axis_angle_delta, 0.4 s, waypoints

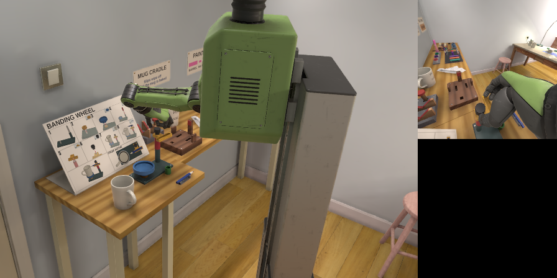R 355 -610 194, 16 -42 -89, -95 -30 -3, 40, tips 14 19 124, 24 74 125, 6 74 125, -10 40 66. Base. Camera 67 778 892, 5 -88 -47, -100 -8 5

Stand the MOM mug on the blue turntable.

position: -0.4 0.7 1.8; rotation: -0.60 0.75 -0.28 1.4; gripper: 4.0; thumb: 0.0 0.0 0.0; index: 0.0 0.0 0.0; middle: 0.0 0.0 0.0; ring: 0.0 0.0 0.0
base: 0.0 0.0 0.0
